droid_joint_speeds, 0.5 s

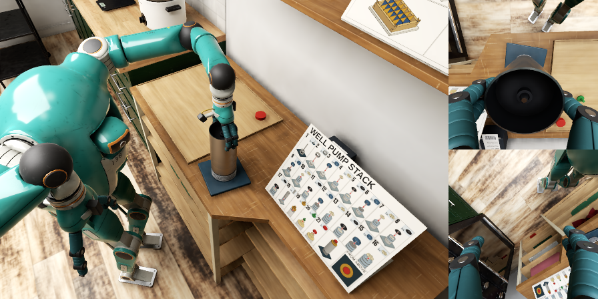R joints -14 105 61 126 -57 108 138, 254 -360 1135, 0 -1 -100, 0 100 -1, 126, tips 0 -75 146, 12 74 147, -12 74 147. L joints 100 45 -69 92 -84 95 -168, 481 67 1016, 1 -1 -100, -54 84 -1, 86, tips 0 54 145, 12 -49 146, -12 -49 147. Torso joints 470. Base. Camera 557 -613 1730, -7 66 -75, 99 10 -1

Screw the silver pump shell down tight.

[0.00, 0.00, 0.00, 0.00, 0.00, 0.00, 0.00, 0.00, 0.000, 0.000, 0.000, 0.000, 0.000, 0.000, 0.000, 0.000, 0.000, 0.00, 0.00, 0.00, 0.00, 0.00, 0.00, 0.00, 0.22, 0.000, 0.057, -0.001, 0.000, -0.052, 0.002, 0.000, -0.051, 0.002, 0.000, 0.000, 0.000, 0.000]
